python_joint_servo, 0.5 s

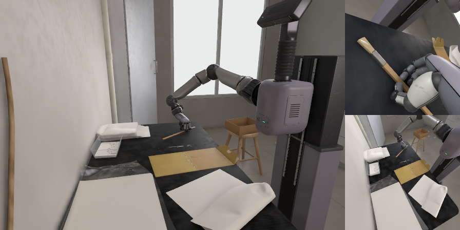R joints 135 60 5 84 -30 -79 -141, 364 -370 -3, 0 0 -100, -57 82 0, 1, tips 15 29 90, 16 48 90, 5 37 60, -8 34 54. Torso joints 636. Camera 635 764 439, -16 -95 -28, -98 17 -1
arm.servo_j([2.357, 1.056, 0.093, 1.459, -0.518, -1.385, -2.462])
arm.gripper.move(0.001)
arm.move_thumb(0.015, 0.029, 0.090)
arm.move_index(0.016, 0.048, 0.090)
arm.move_middle(0.005, 0.037, 0.060)
arm.move_ring(-0.008, 0.034, 0.054)
torso.move(0.636)

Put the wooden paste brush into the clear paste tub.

arm.servo_j([2.521, 1.051, 0.035, 1.491, -0.516, -1.463, -2.396])
arm.gripper.move(0.000)
arm.move_thumb(0.016, 0.035, 0.088)
arm.move_index(0.017, 0.042, 0.089)
arm.move_middle(0.005, 0.037, 0.057)
arm.move_ring(-0.008, 0.034, 0.051)
